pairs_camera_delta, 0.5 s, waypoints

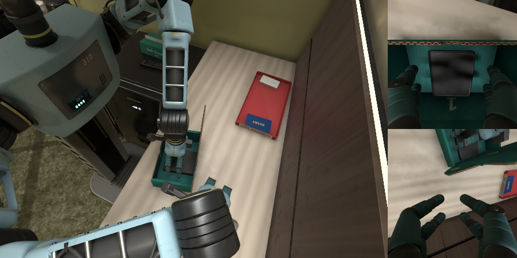R 37 173 432, 11 28 95, 46 -86 20, 25, tips 19 -21 131, 19 21 131, -19 21 131, -19 -21 131. L -59 97 675, -4 54 84, 15 -83 54, 112, tips 19 66 131, 19 -66 131, -19 -66 131, -19 66 131. Base. Camera 1534, 4 -54 -84

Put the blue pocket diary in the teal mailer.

R: position x=+0 y=+0 z=+0 rotation rx=-0.1 ry=-0.1 rz=+0.0 grip=-1 thumb thumb_x=+0 thumb_y=+1 thumb_z=+1 index index_x=+0 index_y=+0 index_z=+1 middle middle_x=+0 middle_y=+0 middle_z=+0 ring ring_x=+0 ring_y=+0 ring_z=+0 | L: position x=-3 y=-81 z=-18 rotation rx=-0.5 ry=+4.7 rz=+7.2 index index_x=+0 index_y=+0 index_z=+0 middle middle_x=+0 middle_y=-1 middle_z=+0 ring ring_x=+0 ring_y=+0 ring_z=+0 | base forward=+0 left=+0 turn_left=+0.0
